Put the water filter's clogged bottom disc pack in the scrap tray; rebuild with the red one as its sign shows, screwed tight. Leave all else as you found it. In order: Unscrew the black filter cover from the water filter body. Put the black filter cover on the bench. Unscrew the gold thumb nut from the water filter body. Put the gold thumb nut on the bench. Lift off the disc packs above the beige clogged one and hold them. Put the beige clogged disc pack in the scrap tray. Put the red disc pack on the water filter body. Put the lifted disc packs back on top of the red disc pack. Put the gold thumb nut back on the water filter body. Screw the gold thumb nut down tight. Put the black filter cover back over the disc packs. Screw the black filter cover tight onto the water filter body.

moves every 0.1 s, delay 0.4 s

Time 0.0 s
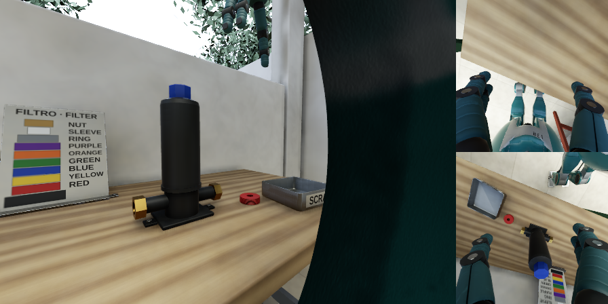C503 R516451333501600500450500413126t500425646i512574647m488574647e583420317 L430496270499600501550500587126t500575645i512426647m488426647e403451201 E440504

hold
R501497500e501494495 L500496500
R502489499501500501500e503482488 L501487500501500501500e503493500
R502480498e505470484 L501478500e505486499
R502474498500500501500e504465485 L501473499500500501500e508479498
R502471499500500501500e503465487 L500470499500500501500e510476497
R501475500e503468490 L501475500e510477496
R500480500e503471493 L501480500e511478495
R500484500e502472495 L500484500e512480495
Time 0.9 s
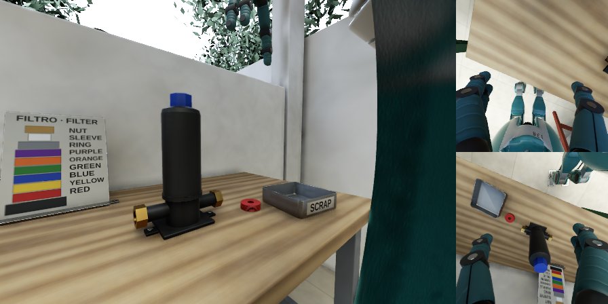C503 R518450332499600501450500414126t500425646i512574647m488574647e586416311 L431494270498600502550500587126t500575645i512426647m488426647e407452200 E440504

R498486501e500472496 L499488500e514482495
R496492502500500499500e497472497 L498495501500500499500e515487495
R495500503499500498500e494482498 L498504501499500498500
R496504502e495494499 L499507500
hold
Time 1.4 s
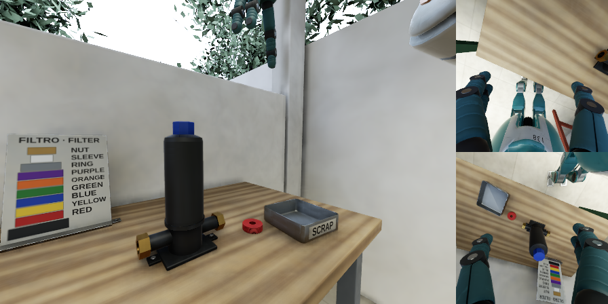C503 R519454331499600501450500414126t500425646i512574647m488574647e588415306 L432498269497600502550500586126t500575645i512426647m488426647e415455197 E440504

hold
L501495500
E572500
hold
hold
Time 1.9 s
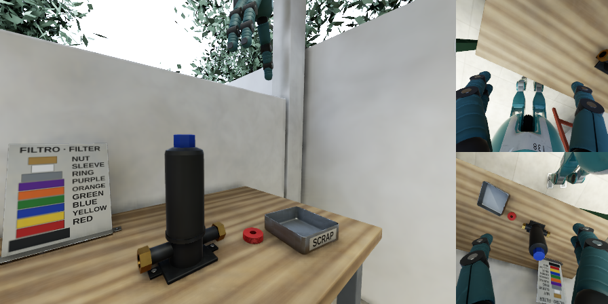C503 R518458332501600499450500413126t500425646i512574647m488574647e586414305 L432504269499600501550500586126t500575645i512426647m488426647e417459197 E440504

hold
R501499500
hold
hold
R500500501500499501500
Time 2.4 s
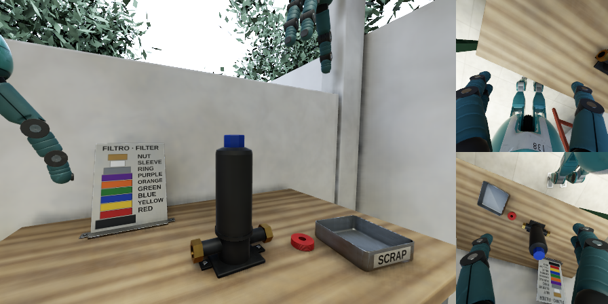C503 R543458325501600499430500428126t500425646i512574647m488574647e603414283 L445503285499600501570500572126t500575645i512426647m488426647e412458219 E454504

R500501502500497503500
R499503503499494506500
R498505504499491509500
R495506505499488512500e518523517
R490508505498485514500e517529522
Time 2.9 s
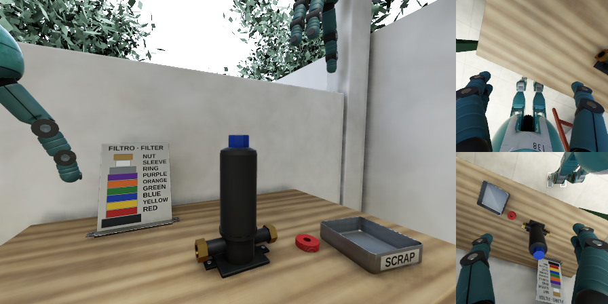C503 R544459325499600499431499427126t500425646i512574647m488574647e604415283 L445503285499600501570500571126t500575645i512426647m488426647e412458219 E454504

R485509505499483515500e514531526
R479509504500480515500e509533529
R473506500501478516500e504533531
R468507497501477515500e496532533
R465503493502476515500e490528532
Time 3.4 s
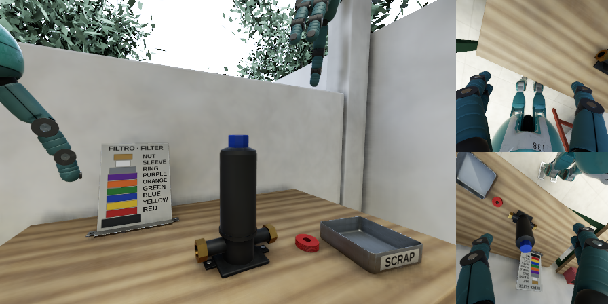C503 R538463328477597493453483413126t500425646i512574647m488574647e612428293 L445503285500600501570500571126t500575645i512426647m488426647e412459219 E454504

R463502490503476513500
R464499487504478512500
R466498485504480511500e481514522
R471496485504483509500e480508518
R477496487504487506500e482504514
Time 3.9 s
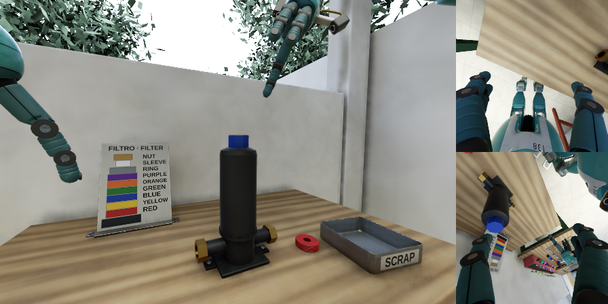C503 R520465325456588481502479402126t500425646i512574647m488574647e609445311 L445503285499600501570500571126t500575645i512426647m488426647e413458219 E454504

R485497490503491504500
R492498494501495503500
R497500498500498501500
R500500500
hold
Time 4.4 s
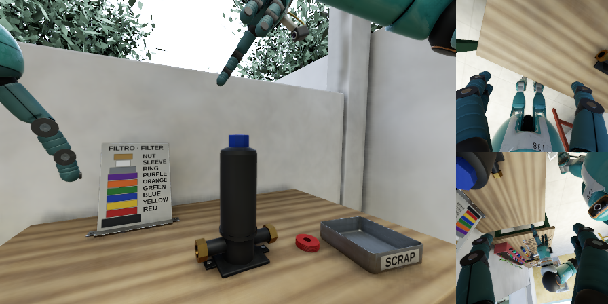C503 R506463317451583473533489406126t500425646i512574647m488574647e600450320 L445503285499600501570500571126t500575645i512426647m488426647e413458219 E454504

hold
L500493500
L500484500
L500472500e504479499
L500462500e507470498
L500457500e511465497
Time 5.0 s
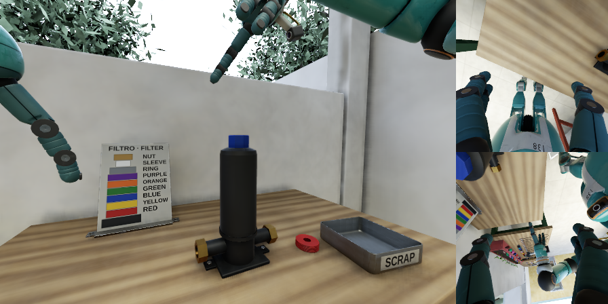C503 R505463317450582472535489407126t500425646i512574647m488574647e599450321 L445503285499600501570500571126t500575645i512426647m488426647e413458219 E454504

L499457501e513465497
L499468501e510476498
L500482500e507485499
L500490500e504491498
Le502496500
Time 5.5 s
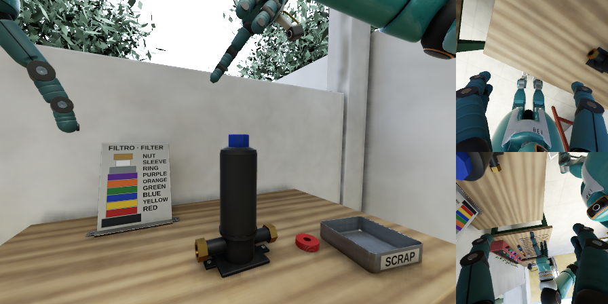C503 R505463317450582472535489407126t500425646i512574647m488574647e599450321 L445484285499600501570500571126t500575645i512426647m488426647e417442218 E454504

hold
hold
hold
B501498494
B501495482
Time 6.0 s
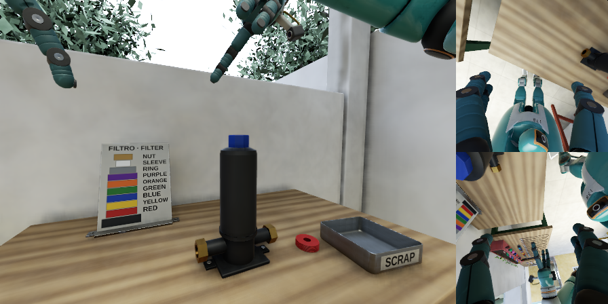C503 R505463317451582472535489407126t500425646i512574647m488574647e599450321 L445477285499600501570500571126t500575645i512426647m488426647e419438218 E454504

B502491469
B503487458
B504484448
B505482440
B505481433
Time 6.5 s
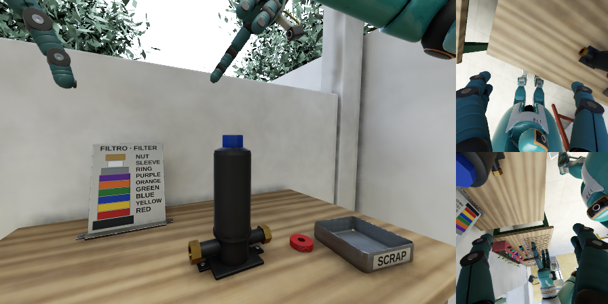C503 R505463317451582472535489407126t500425646i512574647m488574647e599450321 L445477285500600501570500571126t500575645i512426647m488426647e419438218 E454504

B505479428
B505478425
B505478426
B505478427
B505479431
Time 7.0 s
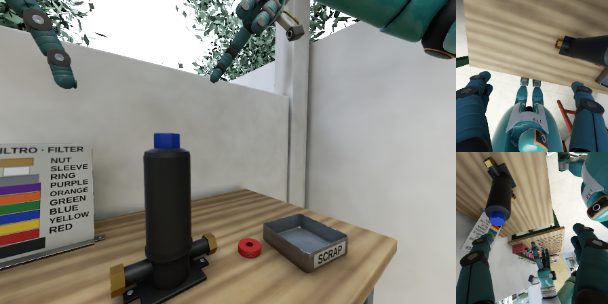C503 R505463317450582472535489407126t500425646i512574647m488574647e599450321 L445477285500600501570500571126t500575645i512426647m488426647e420438218 E454504

B504481438
B504484445
B503487455
B502490466
B502494478
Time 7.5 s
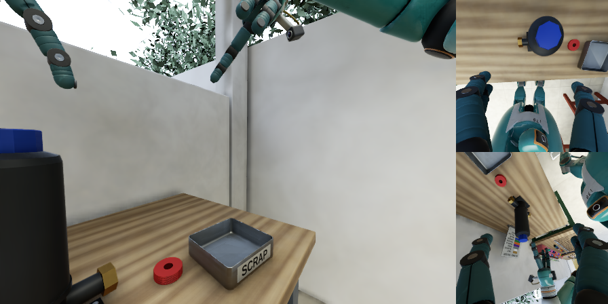C503 R505463317450582472535489407126t500425646i512574647m488574647e599450321 L445477285499600501570500571126t500575645i512426647m488426647e419438217 E454504

B501497490
hold
hold
hold
hold
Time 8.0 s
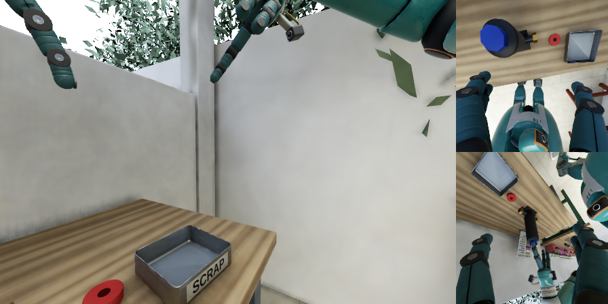C503 R505463317450582472535489407126t500425646i512574647m488574647e599450321 L445477285499600501570500571126t500575645i512426647m488426647e419438217 E454504

hold
E505503
E526516
E558535
E588554
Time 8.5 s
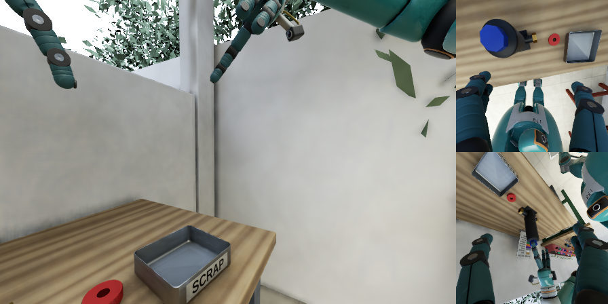C503 R505463317450582472535489407126t500425646i512574647m488574647e599450321 L445477285499600501570500571126t500575645i512426647m488426647e419438218 E454504

E603563
E599561
E575546
hold
hold
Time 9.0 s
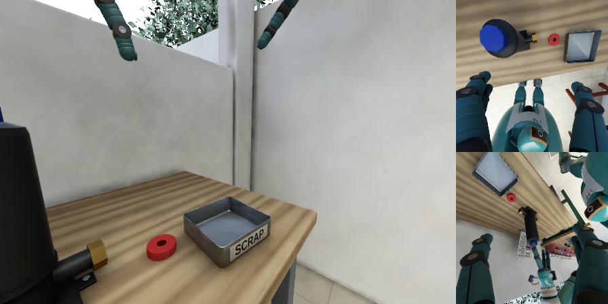C515 R533458312444582489503489401126t500425646i512574647m488574647e624445286 L467472301500600501589500545126t500575645i512426647m488426647e421433245 E473515

hold
hold
hold
hold
hold
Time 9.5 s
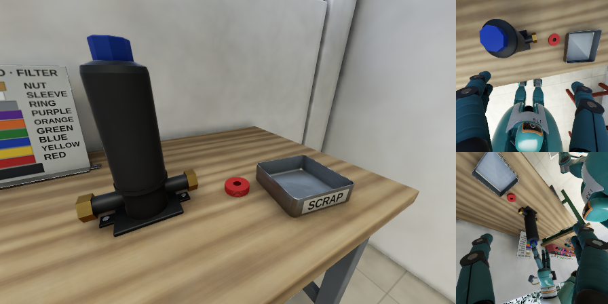C524 R555455302443582504478489403126t500425646i512574647m488574647e635442254 L487468309500600501598500521126t500575645i512426647m488426647e428429266 E487524

L495501503500502500500t500492500i500508500m500508500
L488502506500505500500t500488500i500512500m500512500
L478504511500508500500t500489500i500511500m500511500
L469506515499511500500t500497501i500501501m500501501
L465507517499513500500t500486502i500510502m500510502
L467507516500513500500t500500499i500502499m500502499
L476505512500509500500t500500499i500501499m500501499
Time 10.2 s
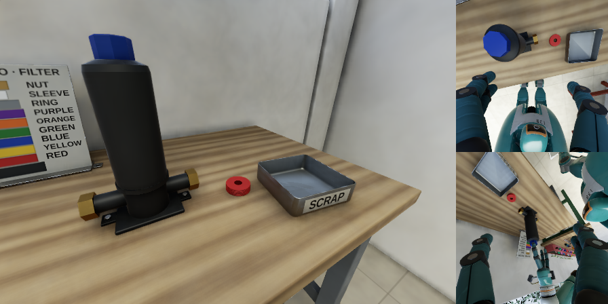C524 R555455302443582504477489403126t500425646i512574647m488574647e635441253 L482469312500600501599500514110t500564646i512437647m488437647e426431266 E488524

L485503507500508500500t500499500i500501500m500501500
L493501504500515500500t500481501i500514501m500514501e498494497
L498500501500525500500t500497500i500503500m500503500e500493497
L500499500500538500500t500506499i500496499m500496499
L500500500500548500500t500512498
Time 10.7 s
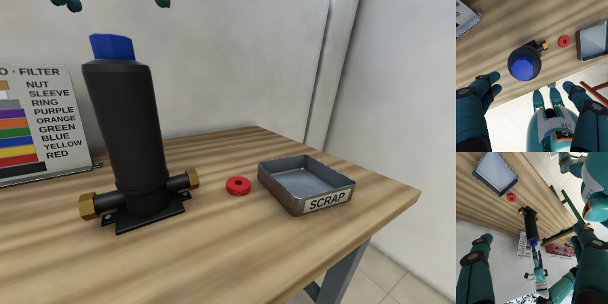C524 R555455302443582504477489403126t500425646i512574647m488574647e635441253 L467472319500600500600500493103t500561646i512440647m488440647e419435266 E488524

L500502500500552500500e500500500
L501500500500553499500e500495498
L501499500500553499500
L500500500500553500500
L500500500500553500500
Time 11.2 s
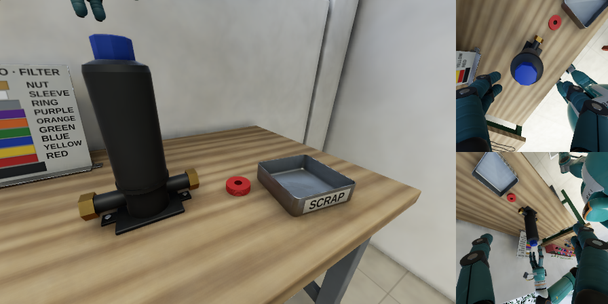C524 R555455302443582504477489403126t500425646i512574647m488574647e635441253 L467473319500600500568500427103t500561646i512441647m488441647e419434265 E488524

L500500500500551499500
L500500500500542500500
L500500500500530500500
L500500500500516500500
hold
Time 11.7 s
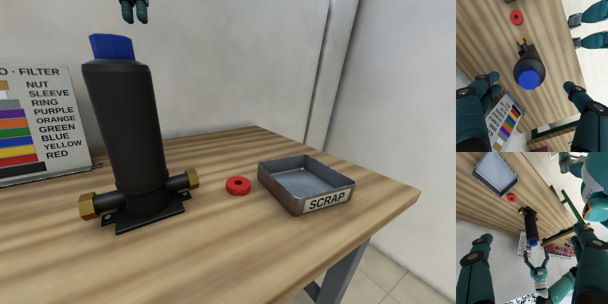C524 R555455302443582504477489403126t500425646i512574647m488574647e635441253 L467472319500600500476500403104t500561645i512440647m488440647e419436266 E488524

hold
L498507501500501500500
L496515502500503500500t500497500i500502500m500502500
L494525503500504500500t500493501i500503501m500503501
L494533503500505500500t500498500i500502500m500502500
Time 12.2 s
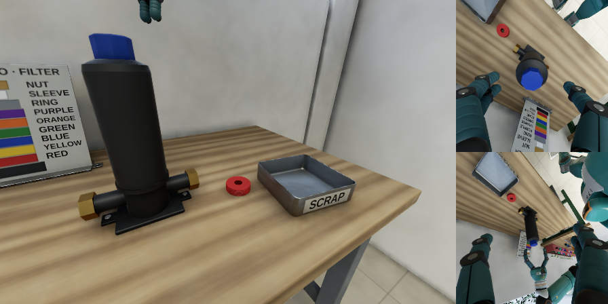C524 R555455302443582504477489403126t500425646i512574647m488574647e635441253 L467472319500600500449500414104t500561645i512440647m488440647e419437266 E488524

L496535502500506500500t500494501i500504501m500504501
L499532500500505500500t500487501i500510501m500510501e493513500
L500524500500503500500t500479500i500515501m500515501
L500516500500502500500t500501499i500500499m500500499
L500509500t500511499i500492499m500492499
